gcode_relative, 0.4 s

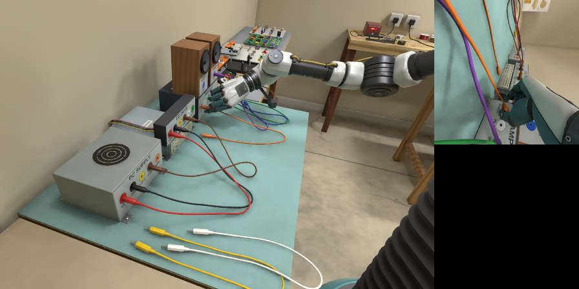R 587 -533 52, 76 -32 -56, 43 90 7, 8, tips 15 30 124, 15 64 126, 6 44 74, -10 41 66, -21 38 59. Base. Camera 677 229 464, -13 -80 -59, -99 11 6

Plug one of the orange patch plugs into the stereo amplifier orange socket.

G91 G1 X0.0 Y-1.6 Z-0.1 A0.0 B0.0 C0.0 S0.0
M100 (thumb) 0.2 5.6 -0.3
M100 (index) 1.3 -8.5 -0.6
M100 (little) -0.3 1.0 1.0
